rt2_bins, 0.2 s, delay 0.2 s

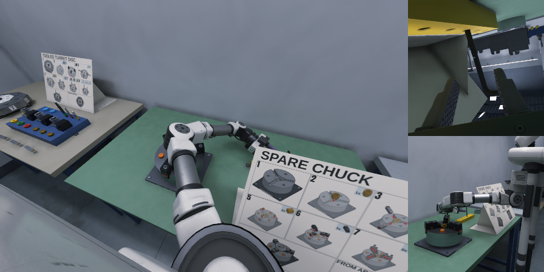R 731 -151 98, -35 -91 -22, 93 -36 0, 46. Base. Camera 247 29 614, 67 25 -70, 35 -94 0

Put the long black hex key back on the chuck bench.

0 126 124 126 128 128 128 149 128 128 128
